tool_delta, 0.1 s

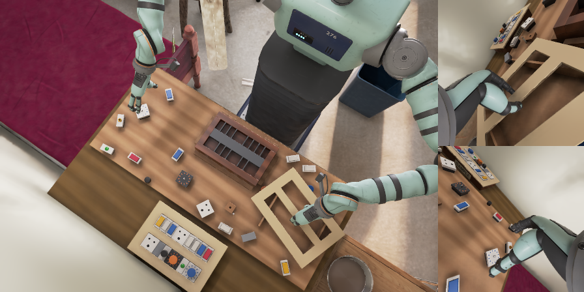R -230 933 391, 0 100 0, -55 0 -83, 81, tips 13 -10 103, 18 89 104, 3 90 105. L 255 1049 31, 0 100 0, 81 0 58, 10, tips 13 -23 104, 13 -56 105, 5 -37 60. Base. Camera 1107, 0 97 24, 100 0 0

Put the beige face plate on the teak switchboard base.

R500500500t500500500i500500500 L500500498500500500490t501484495i502515495m500500497 B500500500
